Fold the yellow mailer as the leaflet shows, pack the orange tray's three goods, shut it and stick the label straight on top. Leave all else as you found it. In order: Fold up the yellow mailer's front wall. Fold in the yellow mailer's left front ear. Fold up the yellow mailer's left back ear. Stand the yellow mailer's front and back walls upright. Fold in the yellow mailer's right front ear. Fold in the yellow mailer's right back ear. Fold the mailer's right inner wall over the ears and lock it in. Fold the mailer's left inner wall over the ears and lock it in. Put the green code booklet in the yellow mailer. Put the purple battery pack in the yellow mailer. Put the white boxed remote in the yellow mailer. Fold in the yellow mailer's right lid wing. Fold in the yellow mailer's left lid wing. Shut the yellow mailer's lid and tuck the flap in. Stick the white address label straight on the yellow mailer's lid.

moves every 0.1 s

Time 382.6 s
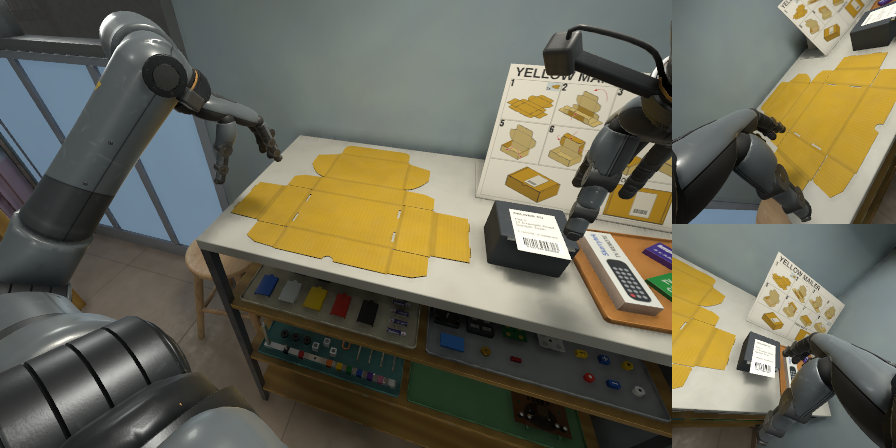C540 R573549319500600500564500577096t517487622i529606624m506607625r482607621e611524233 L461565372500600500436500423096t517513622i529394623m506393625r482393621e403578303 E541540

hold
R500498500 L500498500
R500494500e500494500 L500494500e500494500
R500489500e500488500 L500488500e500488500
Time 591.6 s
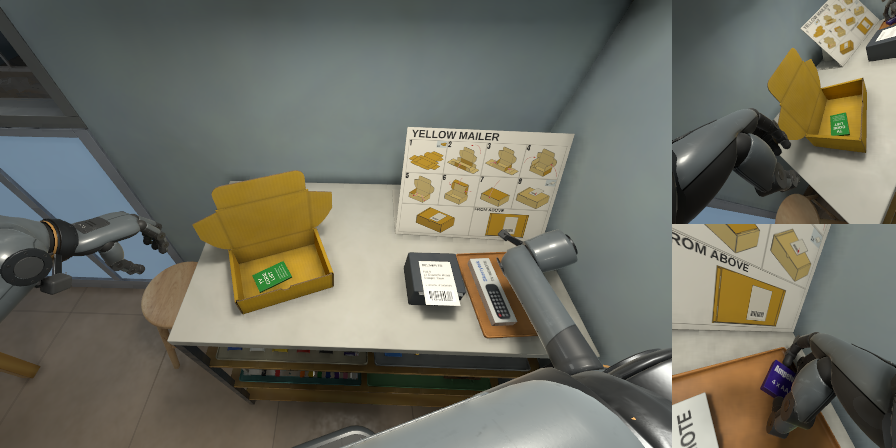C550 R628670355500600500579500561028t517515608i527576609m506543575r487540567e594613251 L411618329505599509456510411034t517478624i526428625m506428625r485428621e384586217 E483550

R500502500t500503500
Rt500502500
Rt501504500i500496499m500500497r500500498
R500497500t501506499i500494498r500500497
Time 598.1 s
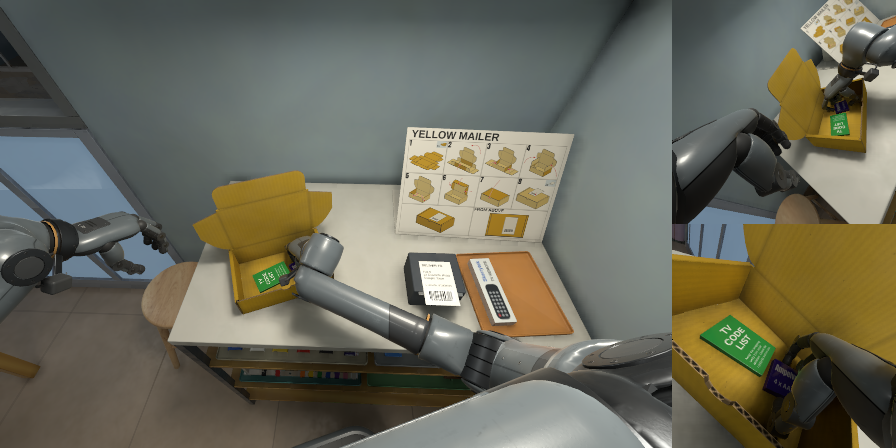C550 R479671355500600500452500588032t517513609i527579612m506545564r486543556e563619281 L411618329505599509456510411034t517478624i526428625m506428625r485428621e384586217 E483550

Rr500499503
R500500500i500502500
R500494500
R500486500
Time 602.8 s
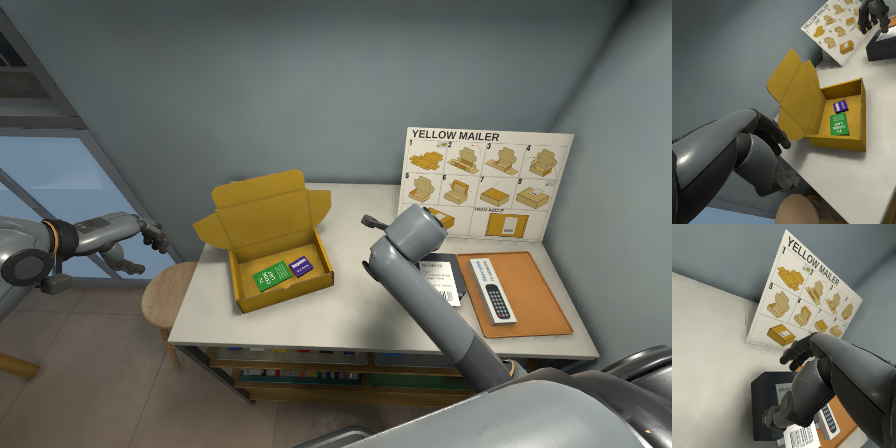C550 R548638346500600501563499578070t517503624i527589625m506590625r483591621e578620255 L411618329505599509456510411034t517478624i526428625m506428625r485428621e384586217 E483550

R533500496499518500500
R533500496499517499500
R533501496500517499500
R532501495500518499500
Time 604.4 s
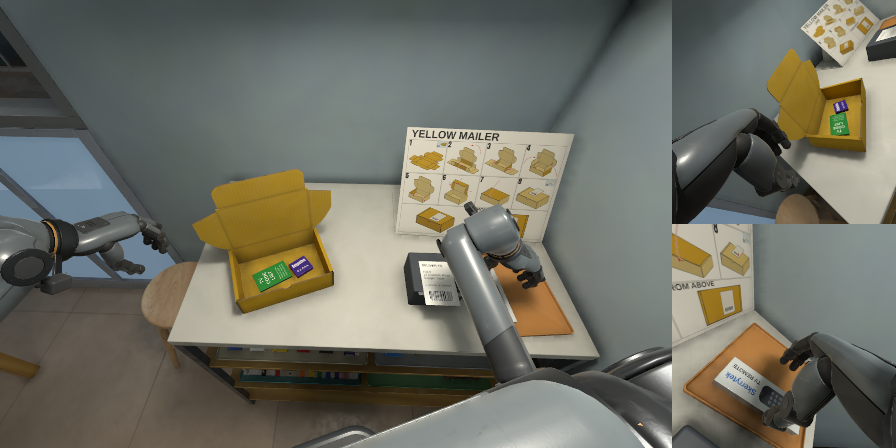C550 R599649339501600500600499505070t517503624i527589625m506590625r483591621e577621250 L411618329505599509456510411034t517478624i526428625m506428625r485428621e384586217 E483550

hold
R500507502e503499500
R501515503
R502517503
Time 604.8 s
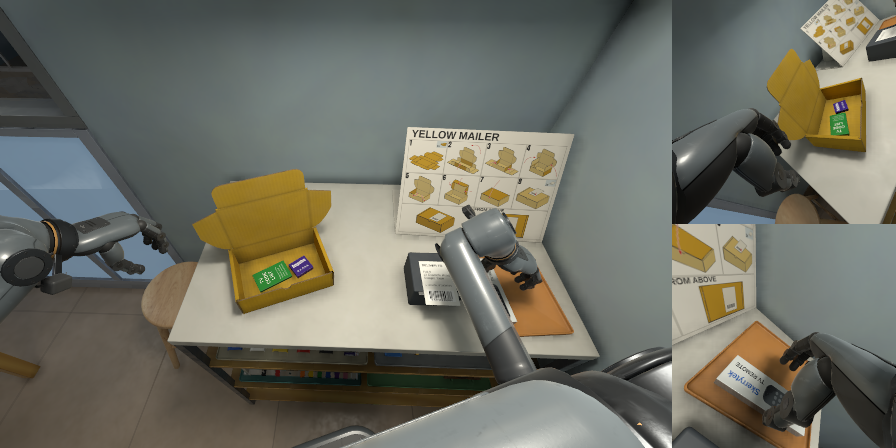C550 R599654340502600500600498506070t517503624i527589625m506590625r483590621e578621250 L411618329505599509456510411034t517478624i526428625m506428625r485428621e384586217 E483550

R502515502
R501515501
R500515500
R500514499
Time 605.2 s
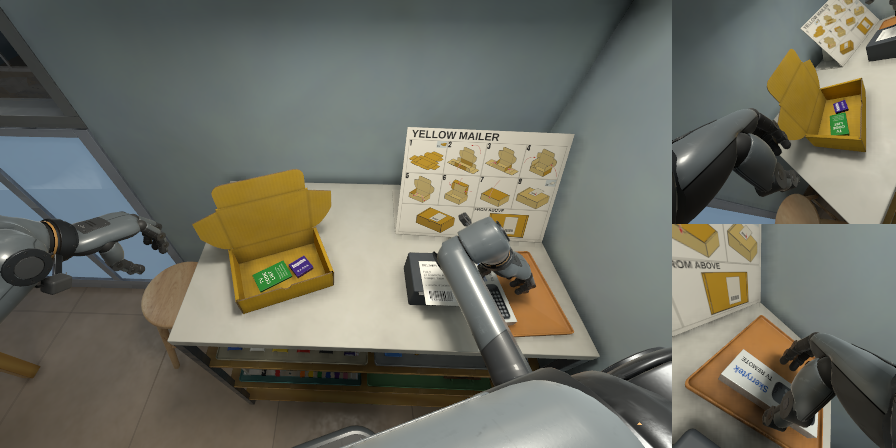C550 R600660341502600500600498506070t517503624i527589625m506590625r483590621e577621250 L411618329505599509456510411034t517478624i526428625m506428625r485428621e384586217 E483550

R500515500
R500514500
R500512500
R500507499
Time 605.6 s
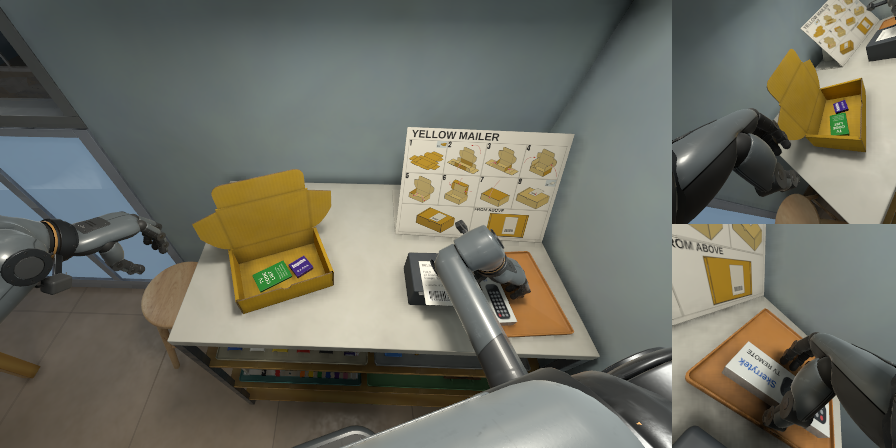C550 R600666340502600500600498506070t517503624i527589625m506590625r483590621e576621249 L411618329505599509456510411034t517478624i526428625m506428625r485428621e384586217 E483550

hold
R500500500
Rt500503500i500498500m500497500r500497500
Rt500505500i500496500m500495500r500495500
Rt500505500i500496500m500495500r500495500
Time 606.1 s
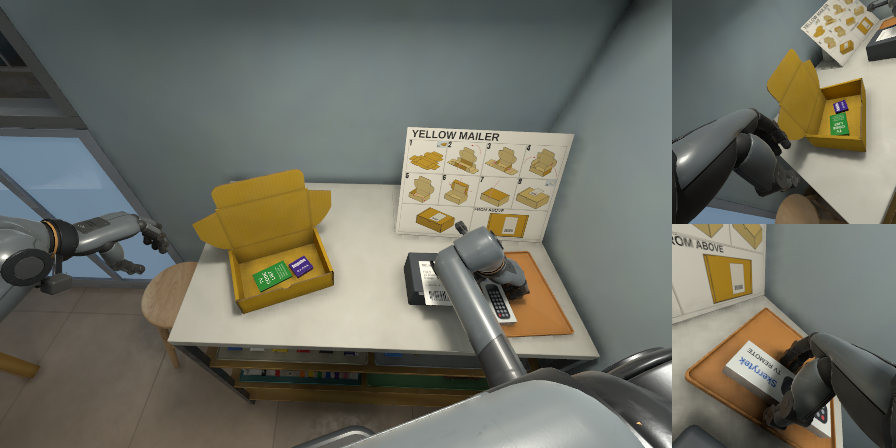C550 R600666340502600500600498506064t517506624i527587625m506587625r484587621e576621249 L411618329505599509456510411034t517478624i526428625m506428625r485428621e384586217 E483550

Rt500505500i500496500m500495500r500495500
Rt500505500i500496500m500495500r500495500
Rt500505500i500496500m500495500r500495500
Rt500504500i500495500m500495500r500495500
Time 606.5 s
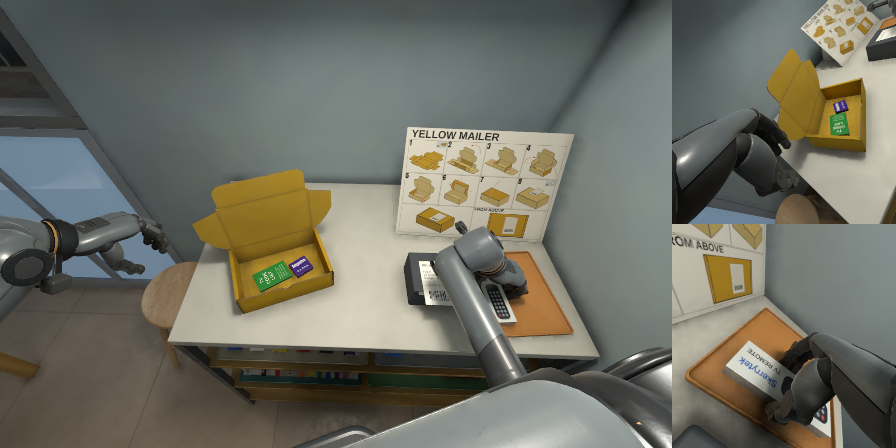C550 R600666341502600500600498506053t517512624i527582625m506581625r484581621e576621249 L411618329505599509456510411034t517478624i526428625m506428625r485428621e384586217 E483550

Rt500504500i500495500m500495500r500495500
Rt500504500i500495500m500495500r500495500
Rt500499500i500495500m500501500r500495500
Rt500503500i500498500m500499500r500499500
Rt501512499i500495499m500497499r500499500
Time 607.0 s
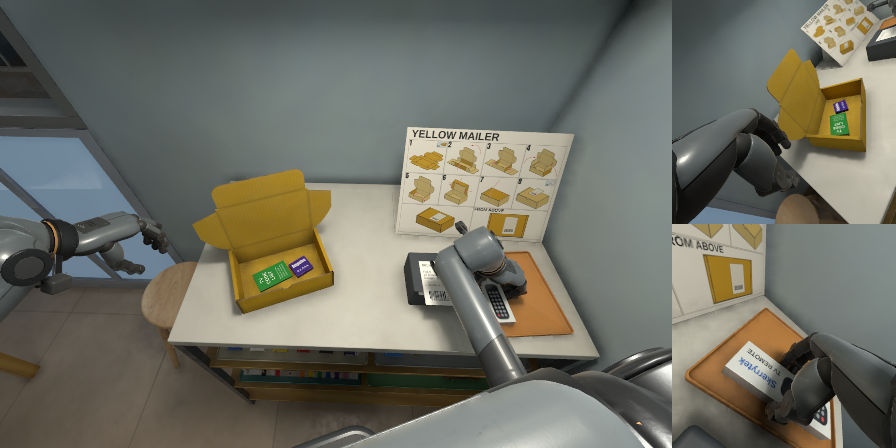C550 R600666341502600500600498506049t517512624i526577625m506578625r485577621e576621249 L411618329505599509456510411034t517478624i526428625m506428625r485428621e384586217 E483550

Rt501520498i499492499m500494499r500498500
Rt501522497i499490499
R500499500i499489498m500493498
R500496500t501521496i499488498
R500492500
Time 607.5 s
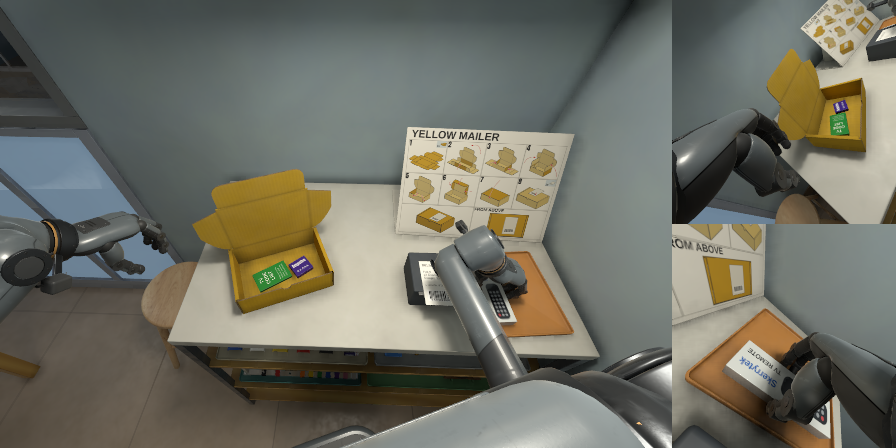C550 R600665340502600500600498506047t517514624i526577625m506577624r485577621e576621249 L411618329505599509456510411034t517478624i526428625m506428625r485428621e384586217 E483550

R500489500m500493499r500497499
R500486500e504499502
R500479500e505499503
R500475500e504499503
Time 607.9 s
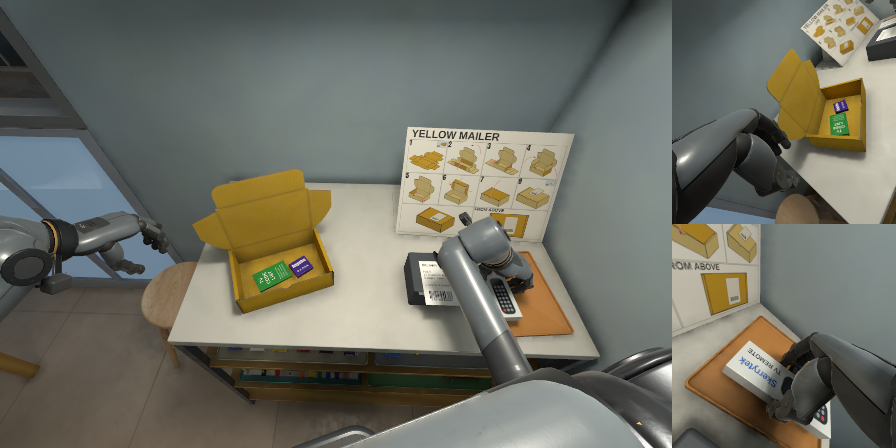C550 R600657340502600500600498506047t517514624i526577625m506577625r485577621e577621249 L411618329505599509456510411034t517478624i526428625m506428625r485428621e384586217 E483550

R500477500
R500482500
R500490500
hold
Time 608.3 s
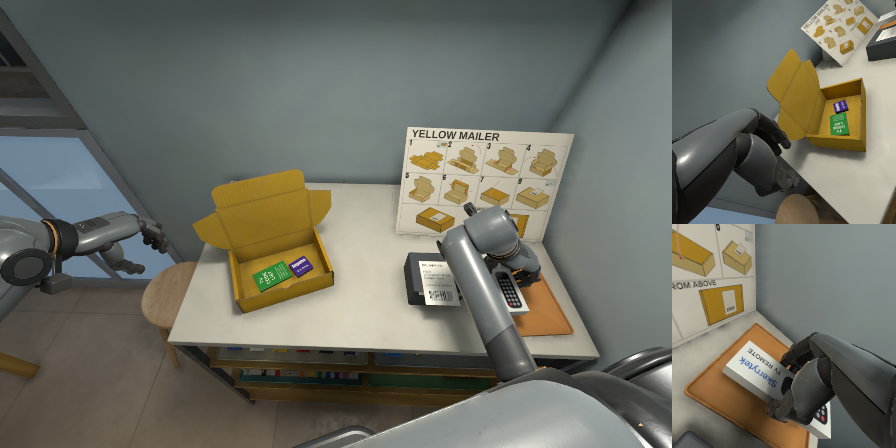C550 R600651340502600500600498506047t517514624i526577625m506577625r485577621e578621250 L411618329505599509456510411034t517478624i526428625m506428625r485428621e384586217 E483550

hold
R495490501
R488479501
R478471502500497500500
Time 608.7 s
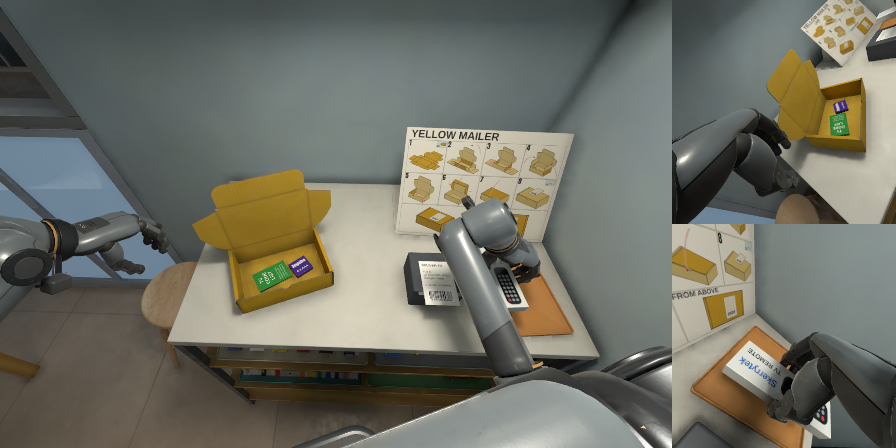C550 R596645341502600500600498506047t517514624i526577625m506577625r485577621e577621252 L411618329504599509456510411034t517478624i526428625m506428625r485428621e384586217 E483550

R470469503500492500500
R467479503500488500500e501499503
R468492502500484500500e504499497
R470499502499482500500e504499494
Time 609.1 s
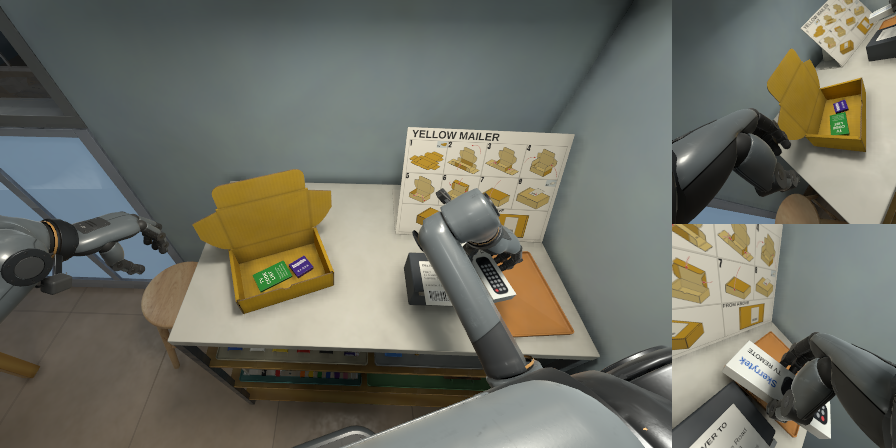C550 R582638342502600501596498527047t517514624i526577625m506577625r485577621e577621253 L411618329505599509456510411034t517478624i526428625m506428625r485428621e384586217 E483550

R470500503500482501500e503499495
R470500503500482501500
R470501502500482500500
R470501502500483500500
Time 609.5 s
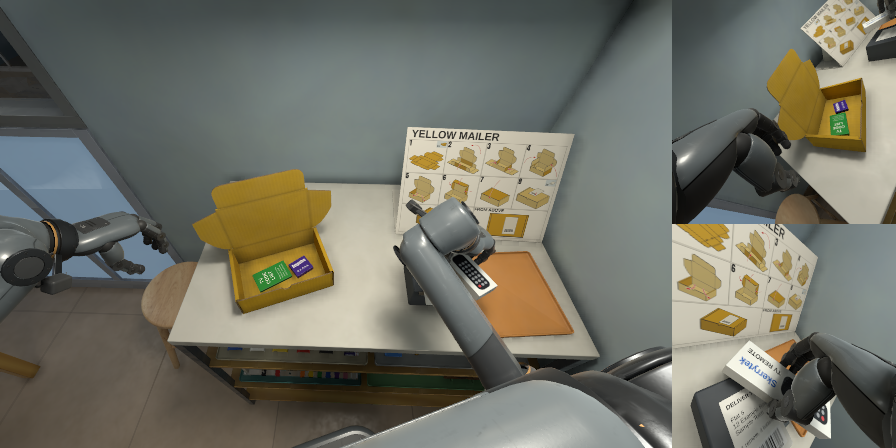C550 R568638343502600501586498552047t517514624i526577625m506577625r485577621e579620251 L411618329505599509456510411034t517478624i526428625m506428625r485428621e384586217 E483550

R470501502500483501500
R470500503500482501500
R470500502500482500500e507498502
R470500502500482500500e507497503
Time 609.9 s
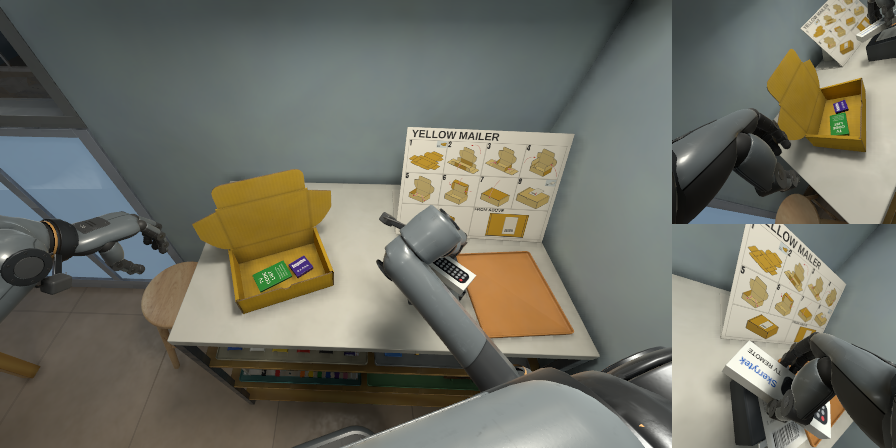C550 R555639344502600501568498573047t517514624i526577625m506577625r485577621e580620251 L411618329505599509456510411034t517478624i526428625m506428625r485428621e384586217 E483550

R470500503500482501500e505498504
R470500503500483501500e504499505
R470500502500483501500
R469500503500482501500
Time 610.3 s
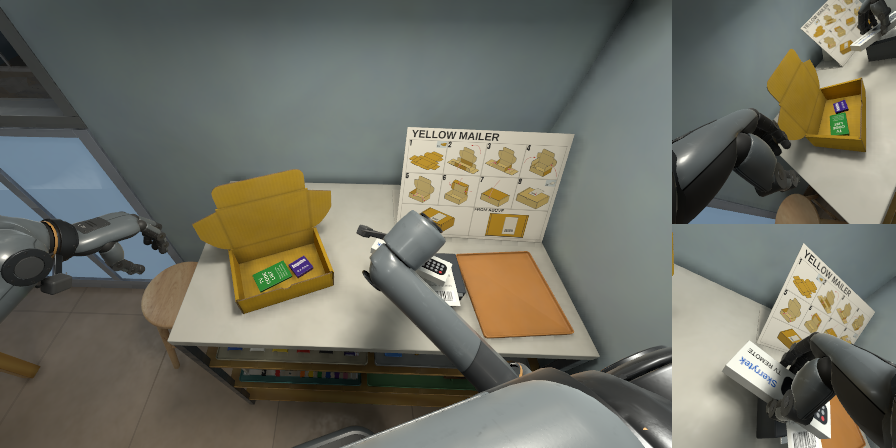C550 R541639345501600501546499589047t517514624i526577625m506577625r485577621e582619254 L411618329505599509456510411034t517478624i526428625m506428625r485428621e384586217 E483550

R467501503500482500500
R464500503500483500500
R460500503500483501500
R456500503500482501500e494501519
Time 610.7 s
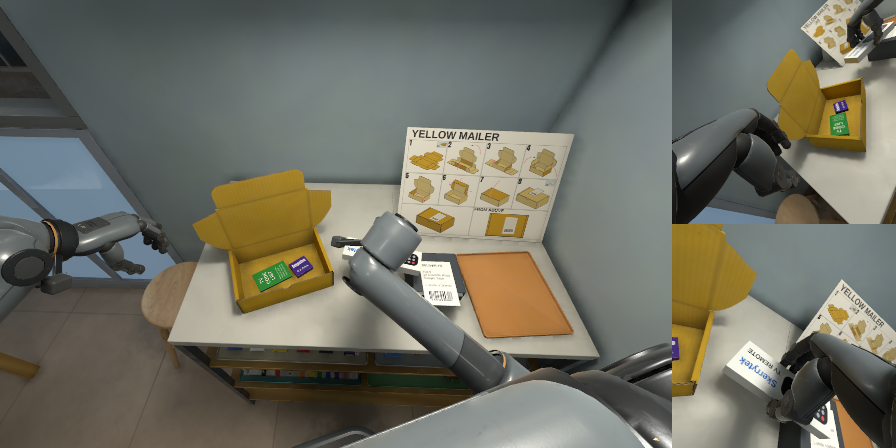C550 R524639346500600501520499598047t517514624i526577625m506577625r485577621e580619260 L411618329504599509456510411034t517478624i526428625m506428625r485428621e384586217 E483550

R454499504500482500500
R451499504500483500500
R449499504500483501500
R449499504500483501500
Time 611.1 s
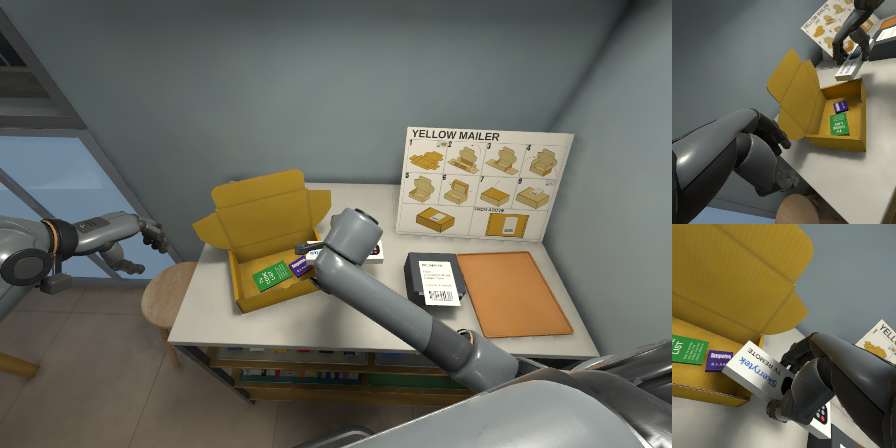C550 R502639348500600501494499600047t517514624i526577625m506577625r485577621e573620270 L411618329504599509456510411034t517478624i526428625m506428625r485428621e384586217 E483550

R449499505501484501500
R448500504500485501500e477496525
R449502504500487501500
R451505504500490501500
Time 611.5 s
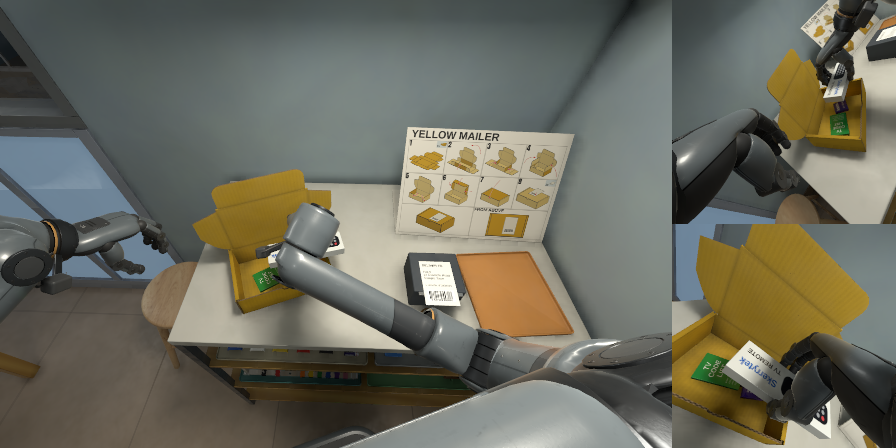C550 R480640350500600502473498596047t517514624i526577625m506577625r485577621e563619281 L411618329504599509456510411034t517478624i526428625m506428625r485428621e384586217 E483550

R455509504500492501500
R468518503
R482528501500498500500
R493533501
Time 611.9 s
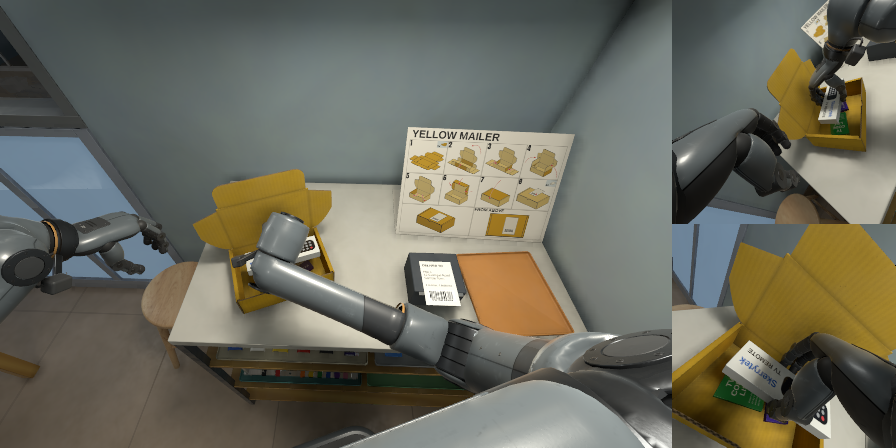C550 R467649351500600501466499594047t517514624i526577625m506577625r485577621e554617285 L411618329505599509456510411034t517478624i526428625m506428625r485428621e384586217 E483550

R499534500501500501500
R502529500
R502521500
R501515499
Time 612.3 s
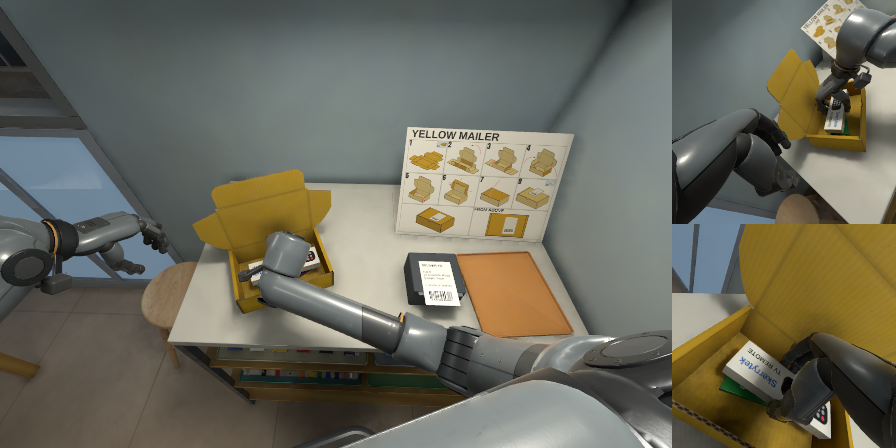C550 R467661351499600502466498594047t517514624i526577625m506577625r485577621e554619282 L411618329505599509456510411034t517478624i526428625m506428625r485428621e384586217 E483550

R500512499e502500501
R500506500
hold
hold
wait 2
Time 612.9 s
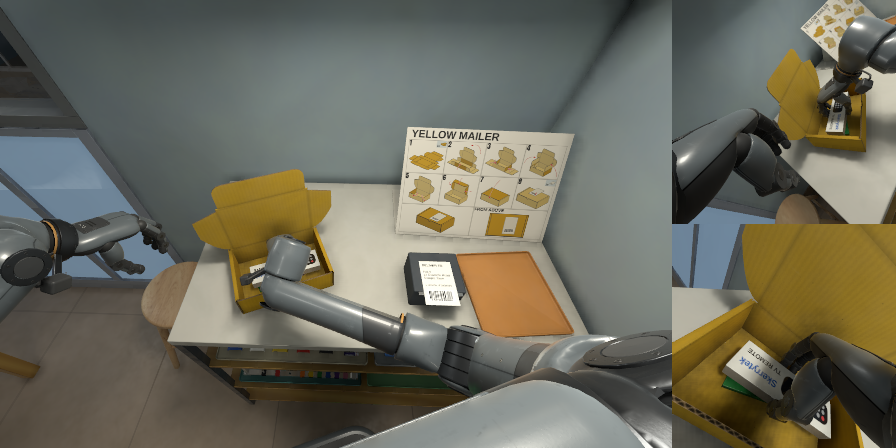C550 R467663351499600502466498594047t517514624i526577625m506577625r485577621e554618283 L411618329505599509456510411034t517478624i526428625m506428625r485428621e384586217 E483550

R500500499
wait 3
Rt501511499i500494499m500497499r500499500
Rt501500500i500499500m500499500r500499500
Rt500499500i500501500m500501500r500501500
Rt500499500i500502500m500502500r500502500
Rt500499500i500503500m500503500r500503500
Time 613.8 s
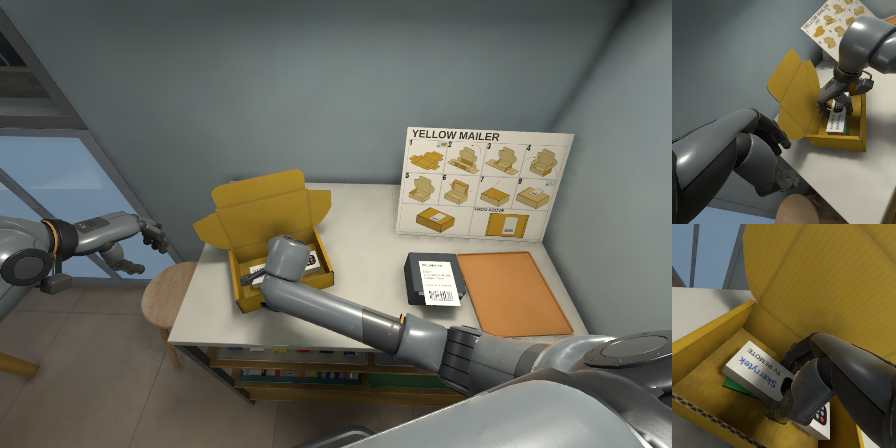C550 R467663351499600502466498594051t517511624i526579625m506579625r485578621e554618282 L411618329505599509456510411034t517478624i526428625m506428625r485428621e384586217 E483550

Rt500498500i500503500m500503500r500503500
Rt500495500i501506500m500506500r499506500
Rt500497500
Ri500503500
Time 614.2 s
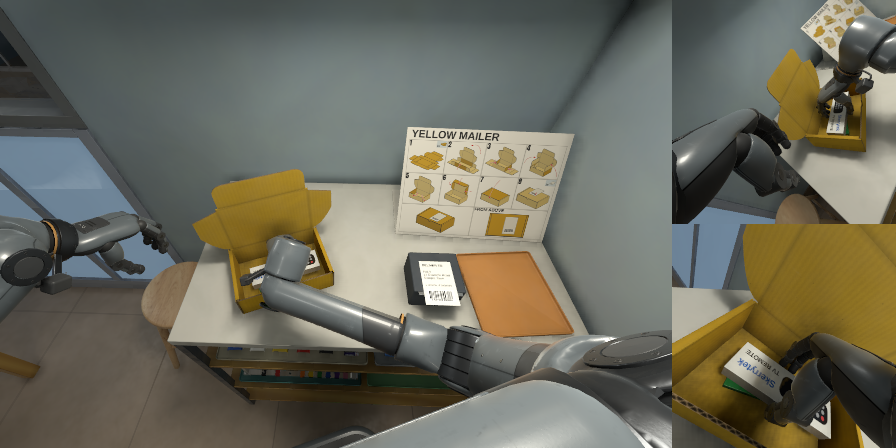C550 R467663351499600502466498594060t517508624i527584625m506584625r484584621e554618282 L411618329505599509456510411034t517478624i526428625m506428625r485428621e384586217 E483550

hold
R501495500
R501487500t500501500
R500477500 L503497503500498500500
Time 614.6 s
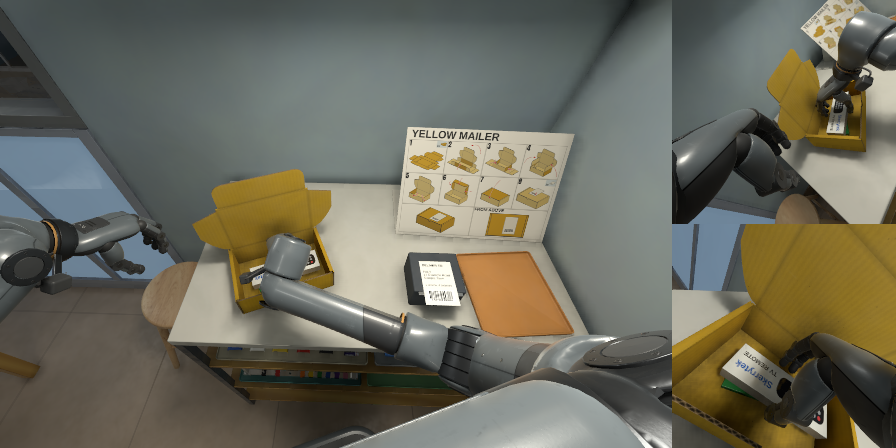C550 R467660351499600502466498594061t517508624i527585625m506585625r484585621e555618283 L411618329505599509456510411034t517478624i526428625m506428625r485428621e384586217 E483550

R499468500 L508492508500495500500
R502461500501500500500t500505500i500495500m500495500r500495500 L515486516500491500500
R506455502502500501500 L523480523500488500500
R515456505506500502500t500501500i500500499m500499500 L528475528500485500500
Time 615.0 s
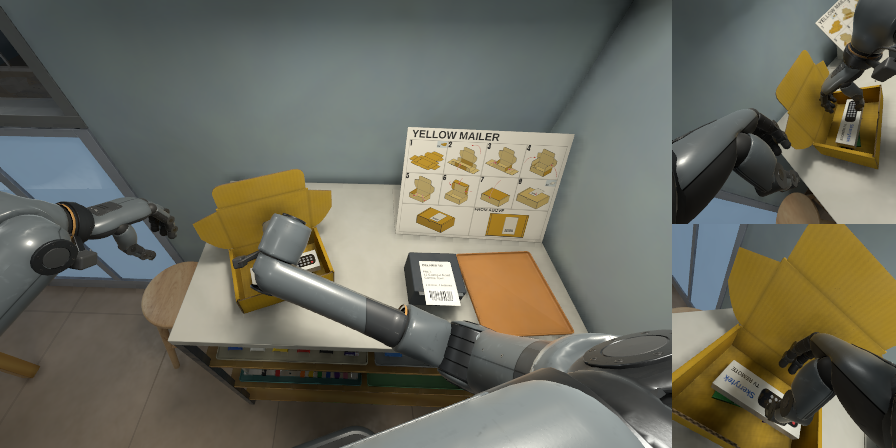C550 R469644351498600504467496594053t517512624i527581625m506582625r484581621e555618285 L418612336504599510468510406034t517478624i526428625m506428625r485428621e385588225 E483550

R528466509512500504500t500508500i500497500m500498500e529499497 L529474529500484501500
R537475512515500505500t500501500i500499500m500499500 L529474529500484501500
R539480511516500506500t500505499i500496500m500497499 L530475528500484500500
R539482511517500506500t500498500i500499500m500499500 L532478528501484500500
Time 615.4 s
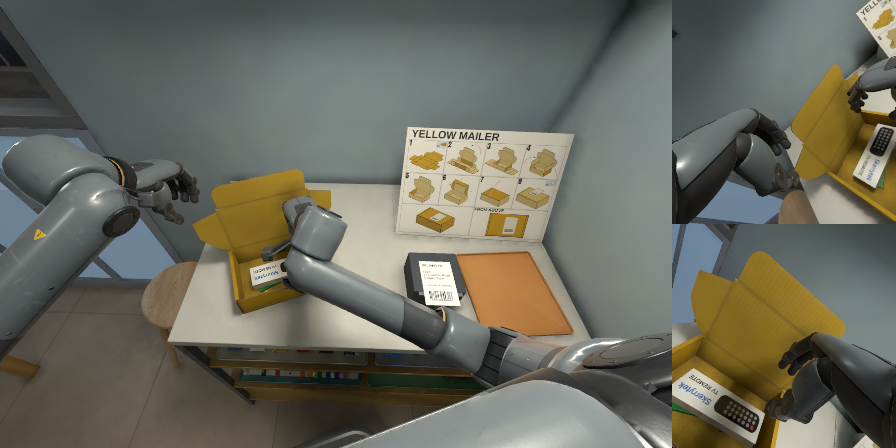C550 R482631356491597524468474591048t517515624i527580625m506580625r484580621e570618280 L430601349501600510492510401034t517478624i526428625m506428625r485428621e390589245 E483550

R539483512517500506500i500501500 L534484528501485500500
R536485518516500505500i500501500 L537490528500485500500
R531489528514500505500 L540497526500486500500
R524493537511500504500e515493502 L541500525500486500500
